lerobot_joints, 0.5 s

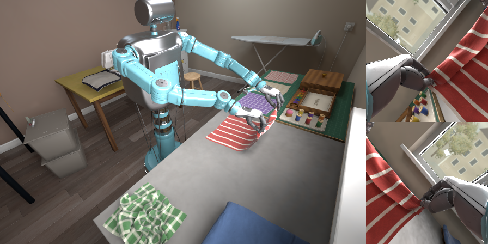R joints 78 9 -89 53 11 -37 71, 742 -54 943, 49 0 -87, 85 21 48, 0, tips 18 44 122, 22 55 126, 7 48 122. L joints 68 29 -70 61 18 -26 47, 742 221 927, 49 0 -87, -85 21 -48, 0, tips 18 -44 123, 22 -56 126, 4 -48 122. Torso joints 323. Base. Camera 899 -736 1461, -55 60 -58, 77 64 -7
{"right_j1.pos": 78.4, "right_j2.pos": 9.3, "right_j3.pos": -88.6, "right_j4.pos": 52.7, "right_j5.pos": 11.2, "right_j6.pos": -36.8, "right_j7.pos": 70.9, "right_grip.pos": 0, "right_thumb_x.pos": 18.2, "right_thumb_y.pos": 44.5, "right_thumb_z.pos": 122.4, "right_index_x.pos": 21.9, "right_index_y.pos": 54.5, "right_index_z.pos": 126.2, "right_middle_x.pos": 7.3, "right_middle_y.pos": 48.0, "right_middle_z.pos": 122.2, "left_j1.pos": 67.9, "left_j2.pos": 29.5, "left_j3.pos": -70.2, "left_j4.pos": 60.8, "left_j5.pos": 18.0, "left_j6.pos": -25.9, "left_j7.pos": 47.4, "left_grip.pos": 0, "left_thumb_x.pos": 18.1, "left_thumb_y.pos": -43.8, "left_thumb_z.pos": 122.7, "left_index_x.pos": 22.3, "left_index_y.pos": -56.4, "left_index_z.pos": 126.0, "left_middle_x.pos": 3.8, "left_middle_y.pos": -48.1, "left_middle_z.pos": 122.3, "t1.pos": 323.2, "forward.pos": 0.0, "left.pos": 0.0, "turn_left.pos": 0.0}

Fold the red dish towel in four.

{"right_j1.pos": 79.8, "right_j2.pos": 15.2, "right_j3.pos": -88.9, "right_j4.pos": 66.0, "right_j5.pos": 24.4, "right_j6.pos": -46.3, "right_j7.pos": 64.1, "right_grip.pos": 0, "right_thumb_x.pos": 20.5, "right_thumb_y.pos": 78.0, "right_thumb_z.pos": 102.1, "right_index_x.pos": 18.6, "right_index_y.pos": 25.7, "right_index_z.pos": 110.6, "right_middle_x.pos": 5.2, "right_middle_y.pos": 40.8, "right_middle_z.pos": 118.0, "left_j1.pos": 70.6, "left_j2.pos": 35.3, "left_j3.pos": -75.8, "left_j4.pos": 72.3, "left_j5.pos": 29.5, "left_j6.pos": -35.9, "left_j7.pos": 45.7, "left_grip.pos": 0, "left_thumb_x.pos": 21.2, "left_thumb_y.pos": -77.9, "left_thumb_z.pos": 101.7, "left_index_x.pos": 18.6, "left_index_y.pos": -28.1, "left_index_z.pos": 111.2, "left_middle_x.pos": 5.0, "left_middle_y.pos": -40.3, "left_middle_z.pos": 117.8, "t1.pos": 323.3, "forward.pos": 0.0, "left.pos": 0.0, "turn_left.pos": 0.0}
